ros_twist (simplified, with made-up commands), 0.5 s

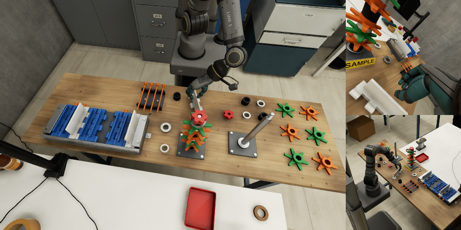R 391 45 94, 2 -7 -100, 29 -95 7, 13, tips 13 27 104, 18 53 105, 4 52 106. Base. Camera 818 16 652, -50 -8 -86, -15 99 0

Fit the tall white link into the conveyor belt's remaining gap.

twist: {linear: {x: -0.001, y: 0.013, z: -0.002}, angular: {x: 0.00, y: 0.00, z: 0.00}}
gripper: {position: 0.014}
thumb: {thumb_x: 0.000, thumb_y: 0.000, thumb_z: 0.000}
index: {index_x: 0.000, index_y: 0.000, index_z: 0.000}
middle: {middle_x: 0.000, middle_y: 0.000, middle_z: 0.000}
cmd_vel: {linear: {x: 0.000, y: 0.000}, angular: {z: 0.000}}
